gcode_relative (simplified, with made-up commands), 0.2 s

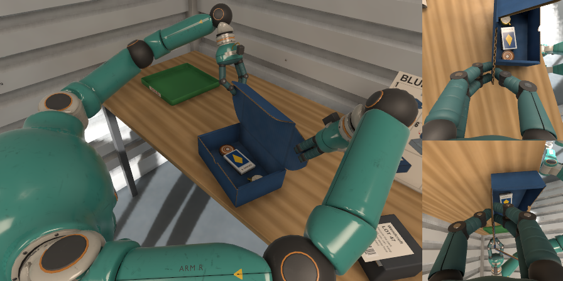R 625 -151 986, -3 54 -84, -100 -3 2, 0, tips 0 -8 145, 12 7 146, -12 7 146. L 615 183 985, 0 -52 -85, -100 -3 2, 0, tips 0 8 145, 12 -6 147, -12 -7 146. Base. Camera 215 -473 1424, 32 68 -65, 90 -43 0

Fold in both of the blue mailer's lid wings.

T1 G91 G1 X0.0 Y0.0 Z0.0 A0.0 B0.0 C-0.2 S0.0
T1 M100 (thumb) 0.0 -0.4 0.9
T2 G91 G1 X-0.3 Y0.1 Z-0.2 A0.0 B0.0 C0.3 S0.0
